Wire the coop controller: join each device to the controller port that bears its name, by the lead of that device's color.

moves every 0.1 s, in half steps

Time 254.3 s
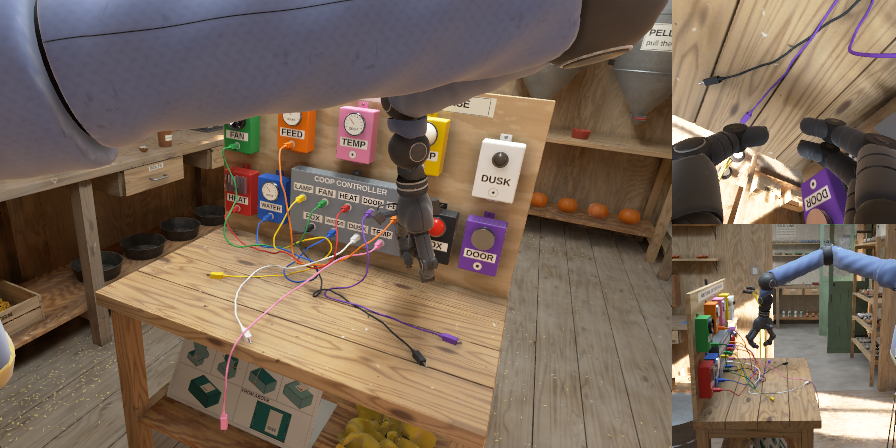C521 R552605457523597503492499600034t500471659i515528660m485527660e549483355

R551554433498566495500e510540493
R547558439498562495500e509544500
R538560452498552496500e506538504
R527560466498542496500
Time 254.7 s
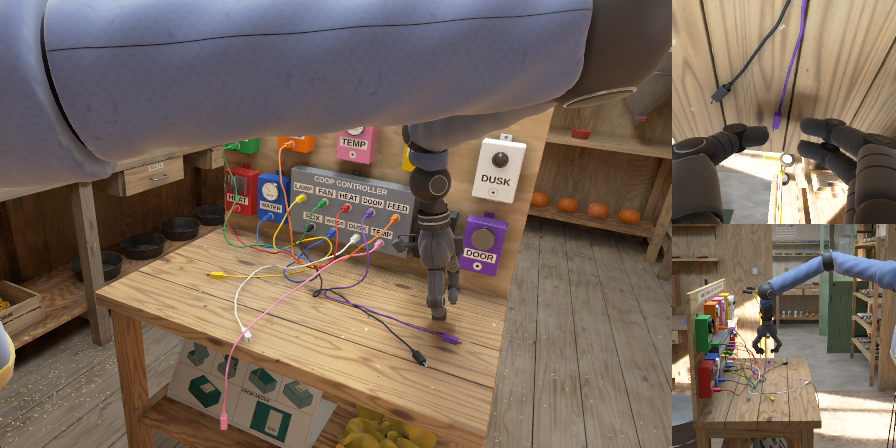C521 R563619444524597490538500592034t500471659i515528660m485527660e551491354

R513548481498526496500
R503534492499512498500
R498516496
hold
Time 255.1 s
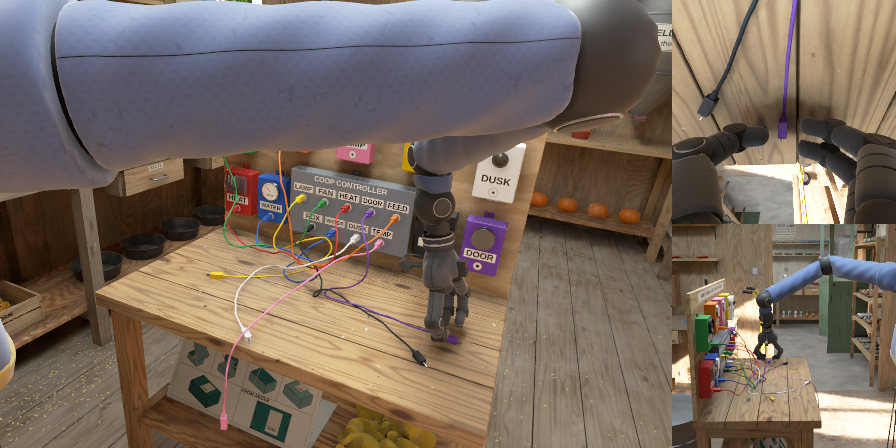C521 R565628441524596486550500587034t500471659i515528660m485527660e551496356

R496494500502500499500
hold
hold
R497502499498500501500t500504500i500496500m500496500
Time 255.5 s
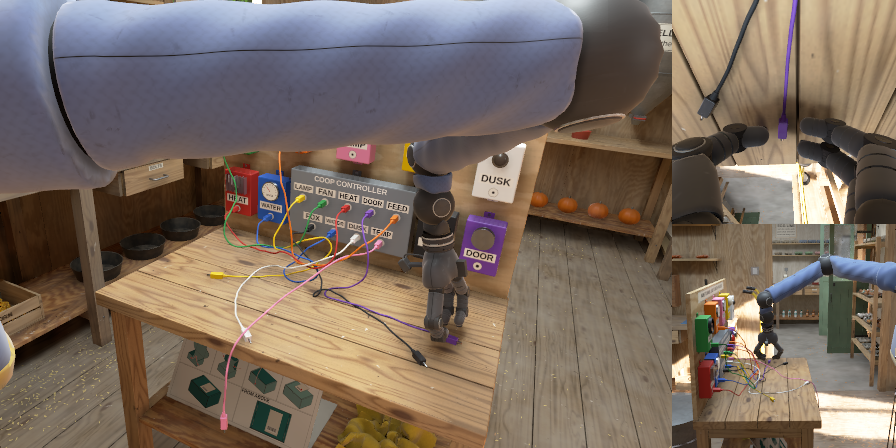C521 R565627441524596487550499586034t500471659i515528660m485527660e552496356

R495508498t500505500i500495500m500495500
R495508498i500495500m500495500
R497506499t500503500i500495500m500495500
R497506499t500503500i500495500m500495500
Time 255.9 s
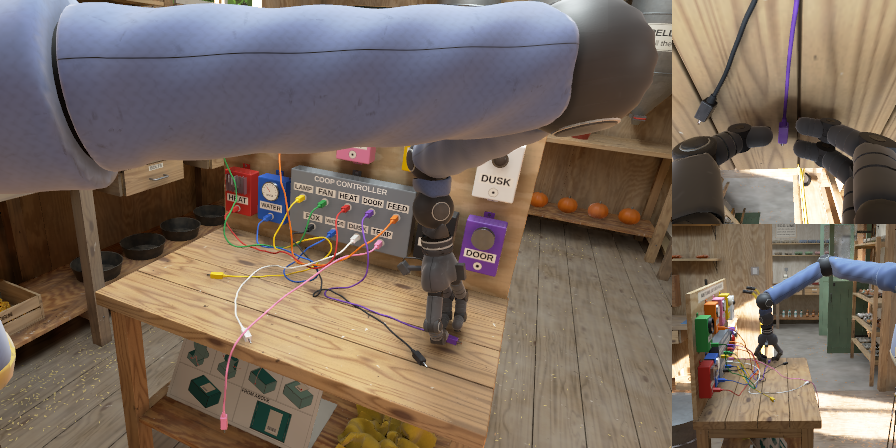C521 R565629441523596486550500586025t500475659i515523660m485523660e551498357

R497506499i500496500
R497508499t500503500
R497508499t500500499
R497504499t500504497i500496498m500496498
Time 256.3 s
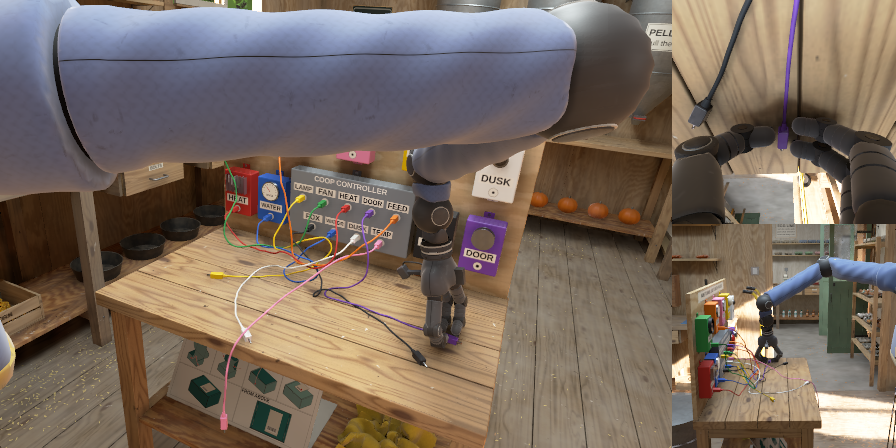C521 R565632441523596486550500586018t500478659i515518659m485518660e552499357

R497504497t500508496i500493498m500492497
R497504497t500509496i500492498m500492497
Rt500506498i500496499m500495498
Rt500496503i500506503m500505502
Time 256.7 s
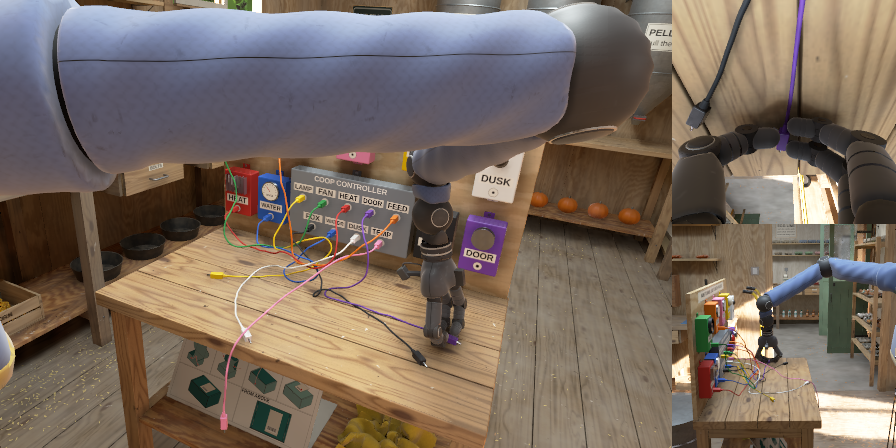C521 R565632441523596486550500586007t500484656i515513657m485513658e552499357

Rt500496504i500507504m500506503
Rt500499502i500502503m500501502
R497502497t500509496i500495500m500492497
R497504497t500517490i500489496m500485492
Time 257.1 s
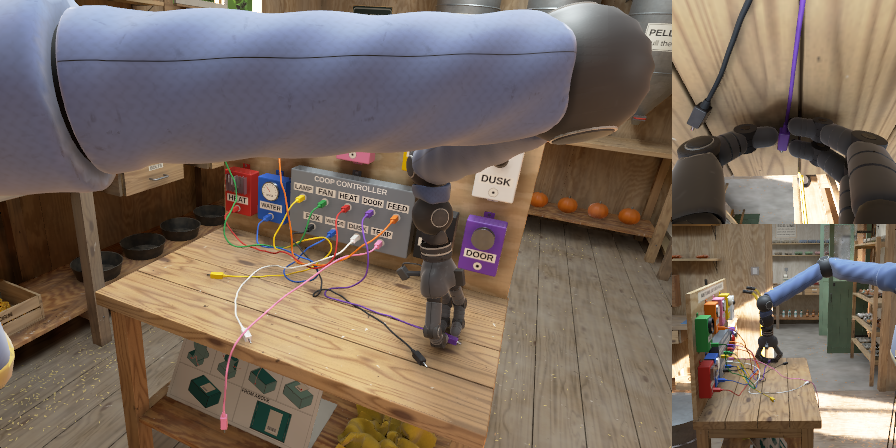C521 R565632441523596487550500586009t500483658i515514657m485515660e552499357

Rt500518489i500487495m500484492e497502512
R496504495497500499500
Ri500488496
Rt500517489m500484492
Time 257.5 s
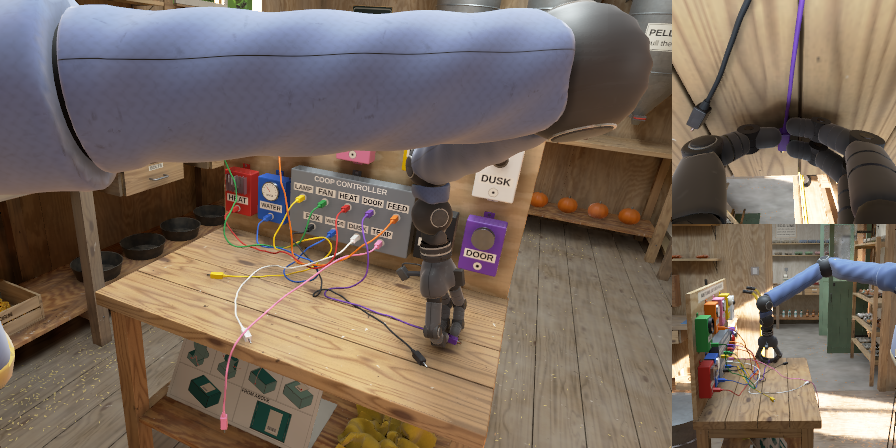C521 R565632441524596486550500586005t500485657i515512657m485514659e552499357

Ri500487495
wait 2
R497486497499498498500
R497468499499492498500
R502446504500478500500e499472492
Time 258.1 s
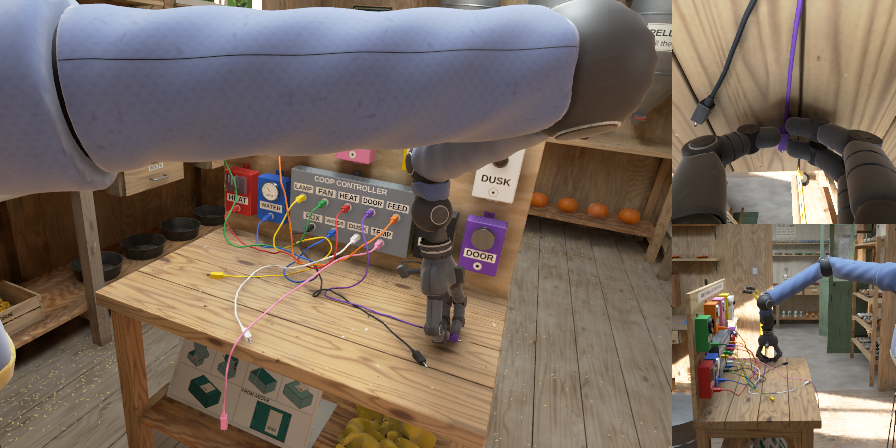C521 R565631441524596487549500587005t500485658i515511658m485514660e552497356

R503436507498464501500t500517489i500488494m500484492
R507438515497450499500t500514492i500490496m500487494
R513450518499440498500t500516490i500489495m500485493
R515462519500432500500t500518488i500487493m500483491e504484459
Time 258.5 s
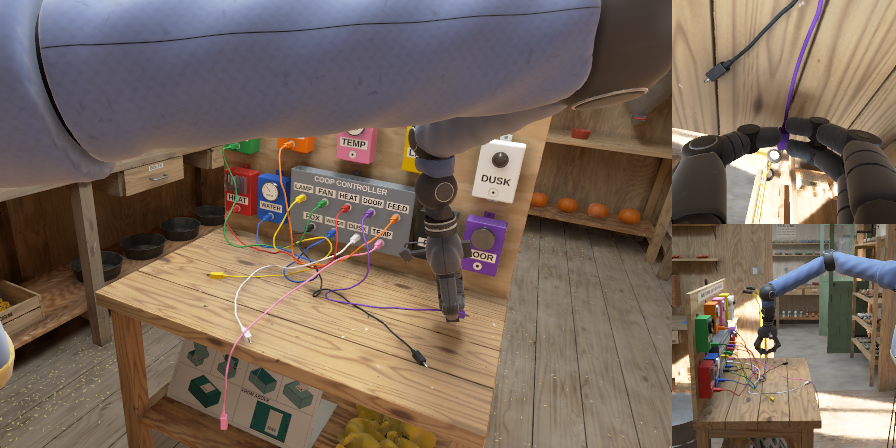C521 R567618444528596495513501599005t500485659i515511659m485513660e552490350

R518470520500430500500t500519487i500486492m500482490e506492454
R518476520500430500500e510520449
R518478520502430499500t500520487
R520480524502430499500
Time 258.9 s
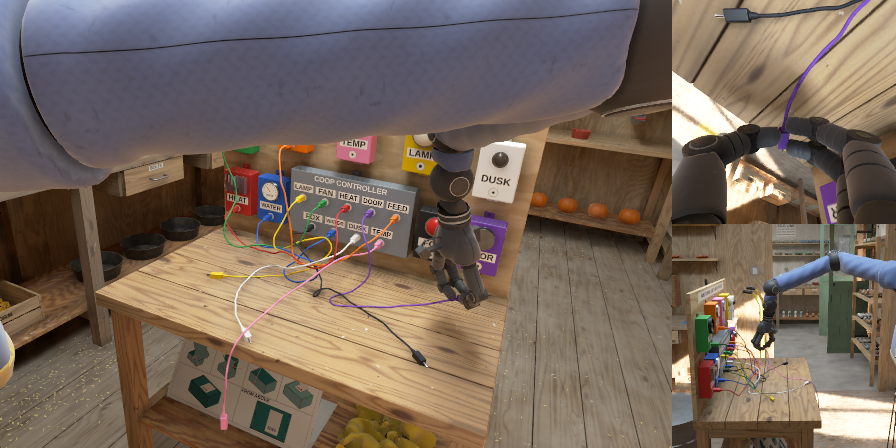C521 R571613449526596510460501592004t500485659i515510659m485513660e553491339

R521480532502428499500e505516467
R526484543502428499500e506532484
R532490552502432499500e502520505
R533498560502444499500
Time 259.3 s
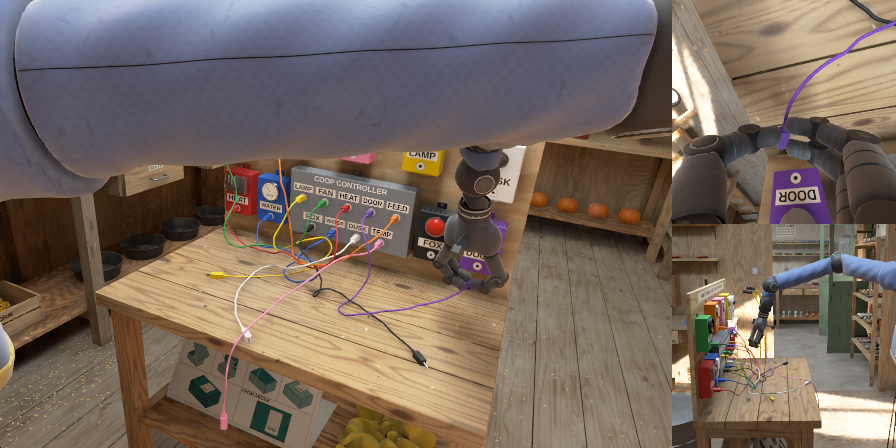C521 R577610459516596522419500558004t500486659i515511659m485513661e554494337

R531502565502456499500
R522504554501472497500
R514504537501486497500
R507500516t500519487i500486492m500483490
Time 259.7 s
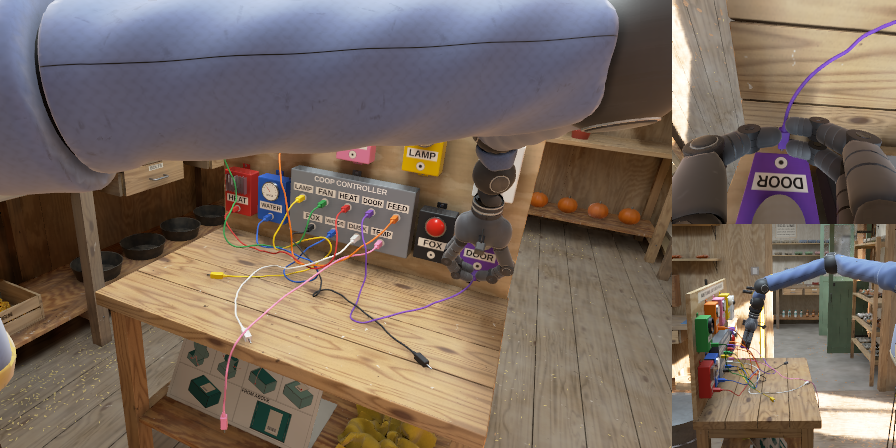C521 R583612471511596525407500538004t500486659i515511659m485513661e553495347

Rt500515490i500489494m500485492
R497496497500500500500t500515491m500486493
hold
hold
